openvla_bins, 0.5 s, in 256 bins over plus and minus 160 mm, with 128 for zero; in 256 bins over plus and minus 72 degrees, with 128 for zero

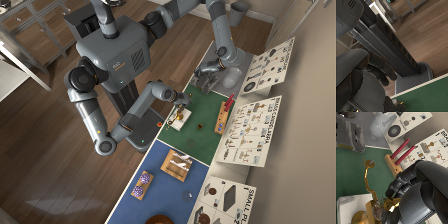R 75 -43 918, 0 45 89, 97 -22 11, 25, tips 16 25 123, 25 66 125, 6 67 125, -13 42 57. L 208 -209 920, 0 44 90, 96 25 -12, 45, tips 17 -16 124, 26 -77 125, 6 -78 125, -13 -40 67. Base. Camera 996, 0 -45 -89

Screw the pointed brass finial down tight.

127 129 128 127 80 36 70 128 128 128 128 130 128 128 129 128 128 127 133 128 128 128 128 128 128 122 128 128 128 128 128 128 128 128 128 128 128 128 128 128 128
